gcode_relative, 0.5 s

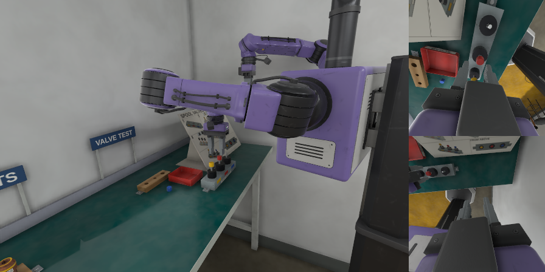R 460 -181 347, 0 0 -100, 39 -92 0, 31. L 437 76 122, 0 0 -100, -94 -35 0, 37. Base. Camera -122 651 419, 71 -65 -27, -68 -73 -5

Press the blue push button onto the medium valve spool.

T2 G91 G1 X33.1 Y101.1 Z4.7 A0.0 B0.1 C18.2 S37.3
